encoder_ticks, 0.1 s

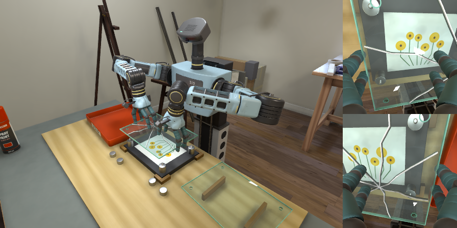R joints 109 26 -92 104 -70 81 -13, 410 4 126, -1 20 -98, 1 -98 -20, 100, tips 18 -57 131, 19 58 131, -19 59 131, -19 -57 131. L joints 111 62 -94 117 -68 88 -33, 408 187 127, 0 -20 -98, 1 -98 20, 99, tips 19 57 131, 19 -58 131, -19 -58 131, -19 58 131. Torso joints 725. Base. Camera 871 719 613, -58 -67 -47, -74 67 -2
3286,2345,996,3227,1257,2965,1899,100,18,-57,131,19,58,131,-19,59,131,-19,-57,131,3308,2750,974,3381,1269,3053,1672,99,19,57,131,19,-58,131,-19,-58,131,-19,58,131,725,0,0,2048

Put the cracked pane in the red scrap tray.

3284,2341,998,3226,1256,2957,1901,85,18,-57,131,19,37,133,-19,37,134,-19,-57,131,3306,2747,976,3383,1273,3045,1674,84,19,58,131,19,-36,133,-19,-36,134,-19,57,131,725,0,0,2048
